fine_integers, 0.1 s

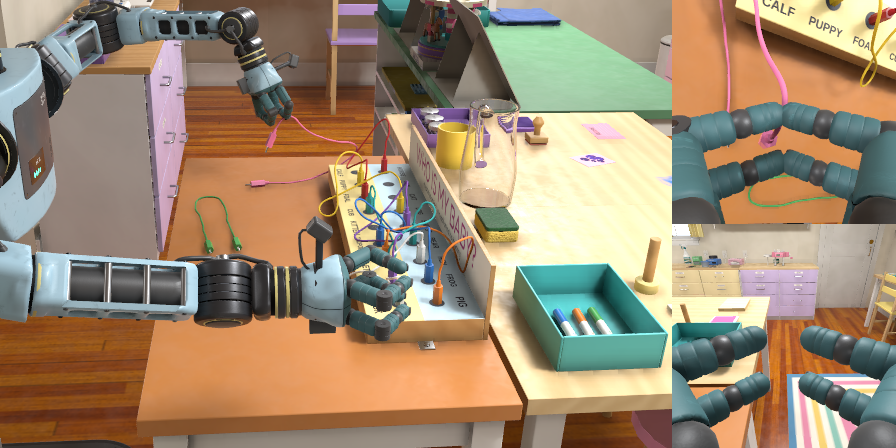R 642 -458 226, 100 0 0, 0 -100 1, 19, tips 19 -18 109, 19 18 109, -19 18 109, -19 -18 109. L 517 376 148, 38 -18 -91, 25 -93 29, 0, tips 19 5 109, 19 -7 109, -19 -5 107, -19 5 107. Base. Camera 461 -1283 696, 10 90 -42, 100 -9 2
64235,-45760,22604,22145,16,22186,1897,1859,-1760,10945,1857,1756,10903,-1857,1783,10907,-1857,-1787,10907,51725,37570,14844,28175,4392,5252,0,1857,473,10876,1857,-677,10888,-1857,-515,10682,-1857,539,10717,0,0,0

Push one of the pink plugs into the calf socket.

64251,-45797,22581,22150,22,22190,1872,1859,-1757,10951,1857,1742,10894,-1857,1804,10911,-1857,-1861,10937,50281,36597,10635,29711,6827,1604,58,1857,-297,10292,1857,514,9900,-1857,361,9991,-1857,-349,10022,-1,2,2
